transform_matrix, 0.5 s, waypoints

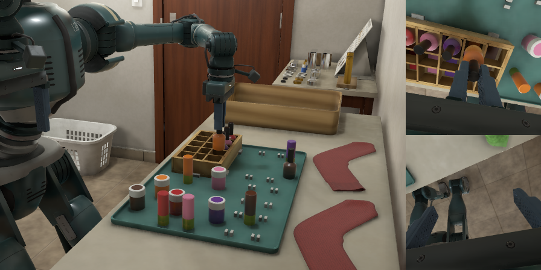R 310 -301 270, 0 0 -100, 0 -100 0, 110. L 385 294 130, 0 0 -100, 17 -99 0, 15. Base. Camera 886 -786 520, -43 84 -33, 89 46 2
right matrix: 1.000 0.000 0.000 0.310 0.000 -1.000 0.000 -0.301 0.000 0.000 -1.000 0.270; gripper: 0.110
left matrix: 0.986 0.167 -0.004 0.385 0.167 -0.986 0.001 0.294 -0.004 -0.002 -1.000 0.130; gripper: 0.015
base: 0.000 0.000 0.000

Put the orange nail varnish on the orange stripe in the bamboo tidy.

right matrix: 1.000 -0.001 0.000 0.309 -0.001 -1.000 0.000 -0.301 0.000 0.000 -1.000 0.270
left matrix: 0.986 0.169 0.001 0.384 0.169 -0.986 0.000 0.293 0.001 0.000 -1.000 0.124; gripper: 0.009
